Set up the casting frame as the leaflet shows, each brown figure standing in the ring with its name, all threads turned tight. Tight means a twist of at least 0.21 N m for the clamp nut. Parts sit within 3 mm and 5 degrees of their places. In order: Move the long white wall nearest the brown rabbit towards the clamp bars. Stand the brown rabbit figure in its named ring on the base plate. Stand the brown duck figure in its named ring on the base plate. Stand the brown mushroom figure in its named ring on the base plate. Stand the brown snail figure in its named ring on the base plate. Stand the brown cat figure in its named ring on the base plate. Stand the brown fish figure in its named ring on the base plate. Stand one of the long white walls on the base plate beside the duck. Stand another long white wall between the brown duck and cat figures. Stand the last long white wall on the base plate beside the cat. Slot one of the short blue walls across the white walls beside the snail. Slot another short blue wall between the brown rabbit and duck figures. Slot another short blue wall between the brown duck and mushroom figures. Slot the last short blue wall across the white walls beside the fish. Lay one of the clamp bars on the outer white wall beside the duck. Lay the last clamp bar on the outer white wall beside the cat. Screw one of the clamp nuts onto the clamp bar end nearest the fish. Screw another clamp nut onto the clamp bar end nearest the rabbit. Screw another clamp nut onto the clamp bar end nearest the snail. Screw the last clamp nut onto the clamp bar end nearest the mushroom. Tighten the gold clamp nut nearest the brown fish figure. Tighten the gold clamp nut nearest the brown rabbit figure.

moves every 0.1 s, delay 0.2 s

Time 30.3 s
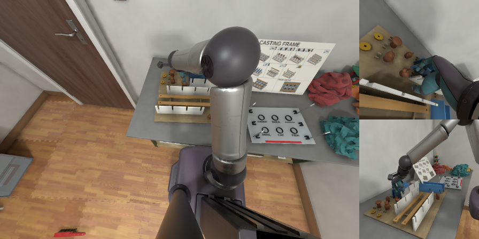C563 R509640394523597495523500597041t515519625i524575625m506575625r490540566l479540559e520539301

R500504503500502498500
hold
hold
hold
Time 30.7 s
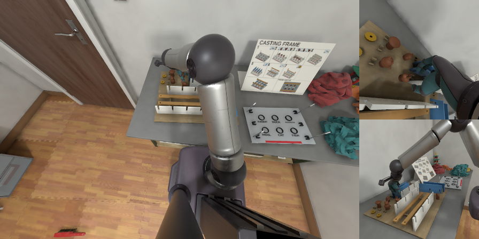C563 R508643399529595491531500595041t515519625i524575625m506575625r490540566l479540559e515544307

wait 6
R501503499
R501508500500500501500
R501517500
R501524500
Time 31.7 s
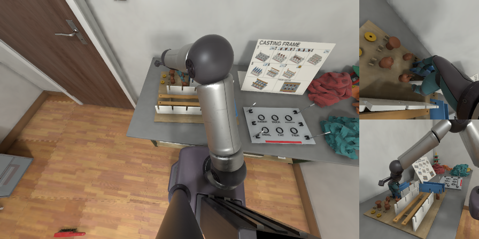C563 R508643399530595491531499595041t515519625i524575625m506575625r490540566l479540559e515544308

R501531499
R501533499
R501528499
R501520499500500500500
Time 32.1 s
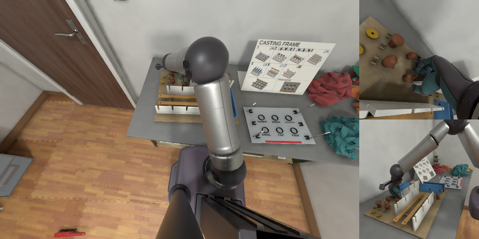C563 R508649400529595491531500595041t515519625i524575625m506575625r490540566l479540559e513547310

R501511499
hold
hold
Rt500507500i500495500m500495500
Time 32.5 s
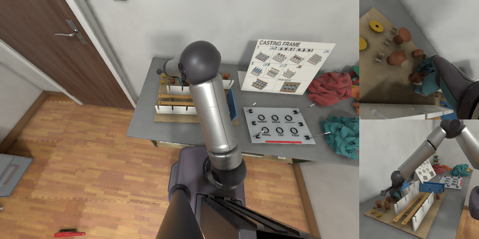C563 R508658399529595490531500595041t515519625i524575625m506575625r490540566l479540559e511551313

hold
Rt500507500i500495500m500495500
Rt500506500i500495500m500495500
Rt500505500i500495500m500495500
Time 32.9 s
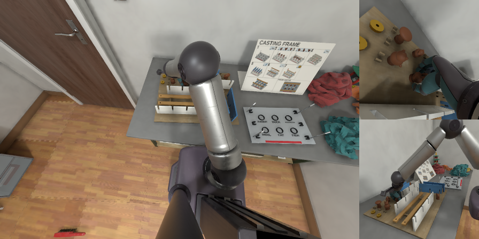C563 R508658400529595491531500595033t515523625i524572625m506572625r490540566l479540559e511551313

Rt500505500i500495500m500495500
Rt500500499i500495500m500499500
Rt500504499i500499500m500498499
Rt501510497i499497499m500496498r500500498l500500499
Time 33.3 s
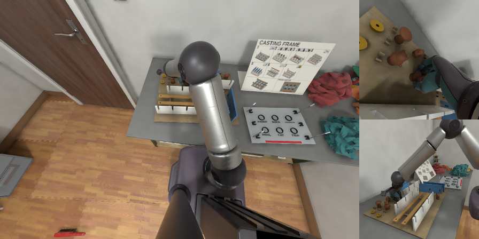C563 R508658400529595491531500595023t515528625i524566626m506567626r490540566l479540559e511551313

Rt501516495i499495498m500494497r500500497l500500497
Rt501516496i499494498m499493498
Rt501514496i499493498r500500497
Rr500500497l501501498
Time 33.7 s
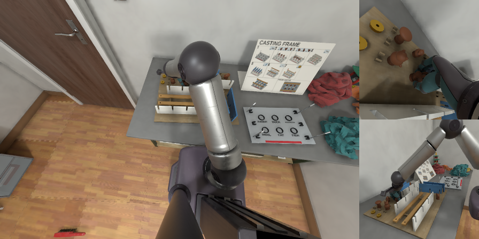C563 R508658400529595491531500595021t515530624i524566625m507566625r490541564l479540558e511551313

Rm500492497l501501498
Rr500500497l501501498
Rl500500498
Rr500501497l500500498
hold
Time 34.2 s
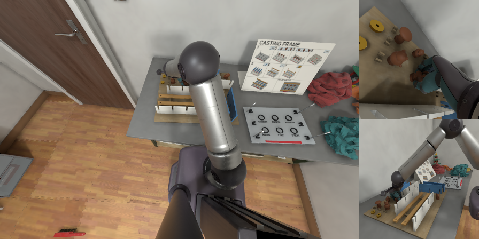C563 R508658400529595491531500595021t515530624i524566625m506566625r490540560l479541554e511551313

Rr500501498l500501498
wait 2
R501493499r500501499
R501484498
R502467496500502500500
R505451491500505500500
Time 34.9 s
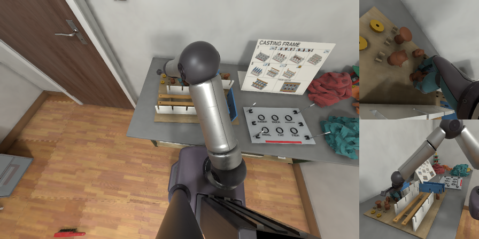C563 R508658399529595491531500595021t515530624i524566625m506566625r490542557l478541551e511551313

R512440481500512499500e518474475
R521438470500519499500
R531450457500528498500
R539465448500536498500
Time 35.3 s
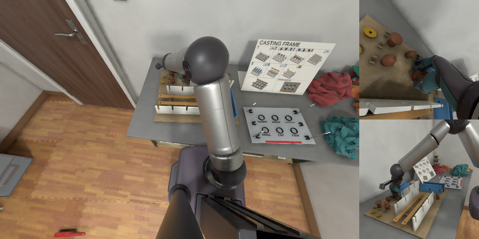C563 R510645397529595489535500594021t515530624i524566625m506566625r490542556l478542551e514545307

R545481443499541498500
R549491442499543498500
R552496444498544497500
R555498446498545497500
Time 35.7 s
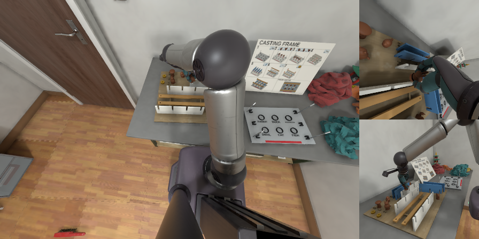C563 R520632383525595481565499576021t515530624i524566625m506566625r490542556l478542551e518538298

R557499449498545497500
R559500452498545498500
R561500455497545498500
R563500458497546498500
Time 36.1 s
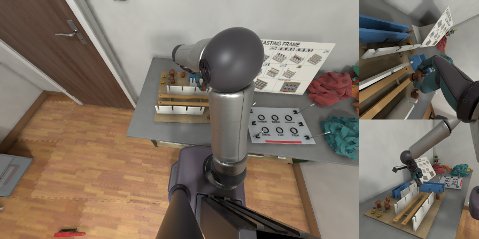C563 R535632365515594470592498538021t515530624i524566625m506566625r490542556l478542551e521535295

R565500461497545498500
R566500464497545499500
R568499466497545499500
R569499469497545500500
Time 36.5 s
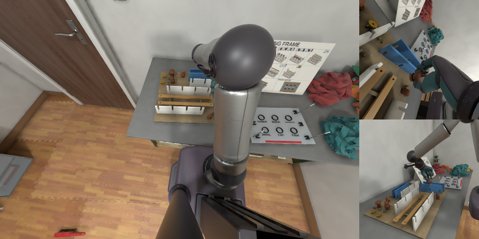C563 R554632352500593464599496490021t515530624i524566625m506566625r490542556l478542551e525535296

R571499472497544500500
R572500475497544500500
R574500478497544500500
R576500481497544500500
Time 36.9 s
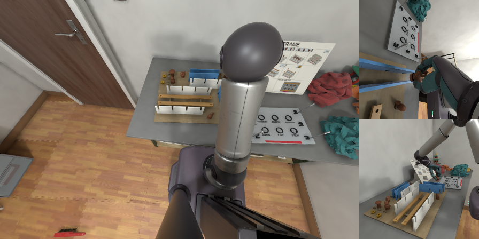C563 R574632342482592465583495445021t515530624i524566625m506566625r490542556l478542551e532537303

R578505484498544501500t500512497i499492498r500501499e557532537
R578512487498543501500e566540535
R576526489499541501500
R571539492499538501500
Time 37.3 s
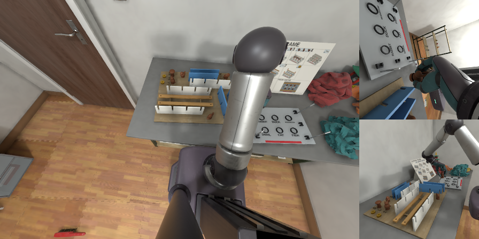C563 R597632336467591475548493412021t515530624i524566625m506566625r490542556l478542551e545545314

R558548494499531501500
R542550496500523501500
R525541497500514501500t502514496i499494498
R512528498
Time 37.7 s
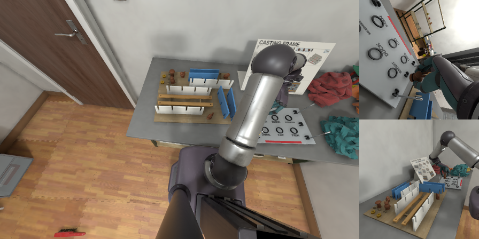C563 R619642334458590489507491401021t514530624i524565625m506566625r490543556l478542551e567561323

R505515499
hold
hold
hold
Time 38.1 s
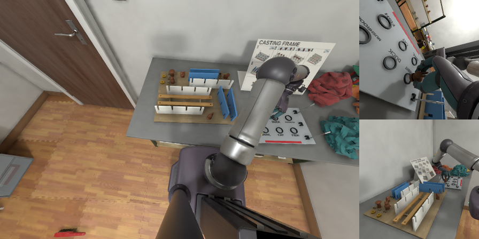C563 R625653333456590494495491401021t515530624i524565625m506566625r490543556l478542551e576570326

hold
hold
hold
R498499499
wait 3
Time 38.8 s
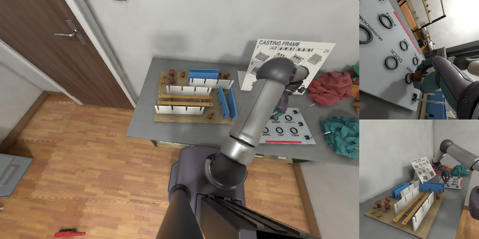C563 R625654333456590494495491400021t515530624i524565625m506566625r490543556l478542551e576571326

R499499500
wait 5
R499503499
R499506500501500500500
R499508500
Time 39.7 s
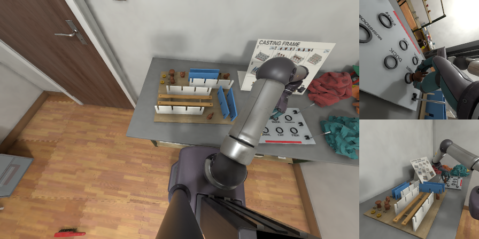C563 R625653334456590494495491400021t515530624i524565625m506566625r490543556l478542551e576571326

R500507500
R501505500500500499500
R501503500501500498500
R501501500502500497500
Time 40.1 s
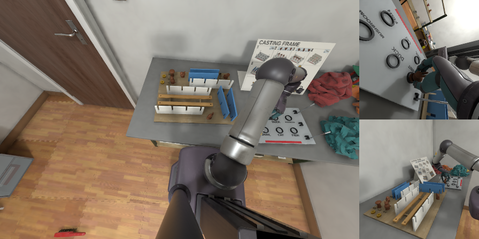C563 R625656334456590495495492400021t515530624i524565625m506566625r490543556l478542551e576571326

R500500499503500496500
R498500499503500494500
R497501498504500492500
R496501498505500491500
